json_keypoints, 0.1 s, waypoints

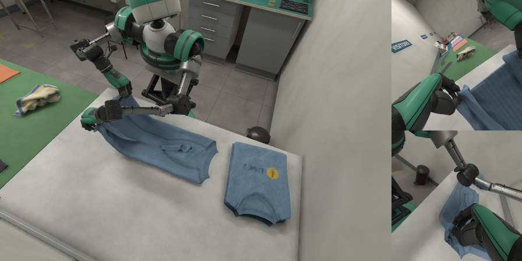R 395 37 194, 0 -7 -100, -15 99 -7, 0, tips 16 45 121, 22 59 125, 5 57 125, -13 53 122, -28 55 109. L 606 84 190, 4 -20 -98, -22 95 -21, 0, tips 18 -47 121, 23 -63 126, 4 -60 126, -13 -54 122, -28 -56 109. Base. Camera 820 665 856, -53 -26 -81, -53 85 7
{"right": {"points": [395.2, 45.7, 313.6, 396.7, 26.9, 194.6, 393.7, 46.6, 193.2], "thumb": [16.3, 45.2, 121.4], "index": [21.8, 58.9, 125.3], "middle": [4.5, 57.2, 124.9], "ring": [-12.9, 53.0, 121.7], "little": [-27.8, 54.5, 109.4]}, "left": {"points": [601.0, 108.1, 307.6, 603.6, 93.3, 188.2, 608.0, 74.3, 192.3], "thumb": [17.8, -47.5, 120.8], "index": [23.0, -62.6, 126.4], "middle": [4.5, -59.9, 125.7], "ring": [-12.9, -54.0, 121.8], "little": [-27.8, -55.5, 109.4]}, "base": [0.0, 0.0, 0.000]}

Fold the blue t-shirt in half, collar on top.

{"right": {"points": [391.6, 59.1, 325.3, 393.0, 41.2, 206.2, 390.0, 60.9, 204.9], "thumb": [19.4, 69.4, 108.2], "index": [20.0, 39.7, 117.2], "middle": [4.8, 49.3, 121.4], "ring": [-12.9, 52.9, 121.7], "little": [-27.7, 54.5, 109.4]}, "left": {"points": [598.4, 122.5, 319.1, 600.8, 107.3, 199.7, 605.2, 88.2, 203.9], "thumb": [19.4, -69.9, 108.6], "index": [20.4, -40.0, 117.2], "middle": [4.8, -49.9, 121.2], "ring": [-12.9, -54.3, 121.6]}, "base": [0.0, -0.4, 0.000]}
